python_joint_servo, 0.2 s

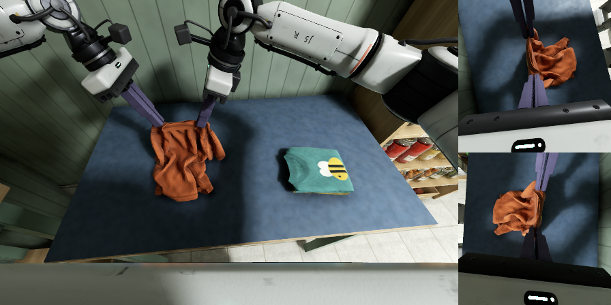R joints 87 11 -79 77 -84 81 -24, 491 73 140, -4 36 -93, 100 -1 -4, 4. L joints 97 50 -93 90 -68 80 -51, 493 194 140, -4 -36 -93, -100 1 4, 3. Torso joints 322. Base. Head 0 54. Camera 143 0 480, 58 0 -81, 0 -100 0
right.servo_j([1.519, 0.192, -1.382, 1.342, -1.473, 1.410, -0.411])
right.gripper.move(0.004)
left.servo_j([1.687, 0.875, -1.626, 1.578, -1.180, 1.401, -0.893])
left.gripper.move(0.003)
torso.move(0.322)
base.move(0.000, 0.000, 0.000)
head.move(-0.002, 0.950)

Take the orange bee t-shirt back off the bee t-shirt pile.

right.servo_j([1.487, 0.167, -1.396, 1.253, -1.483, 1.391, -0.482])
right.gripper.move(0.007)
left.servo_j([1.639, 0.833, -1.634, 1.498, -1.193, 1.378, -0.942])
left.gripper.move(0.000)
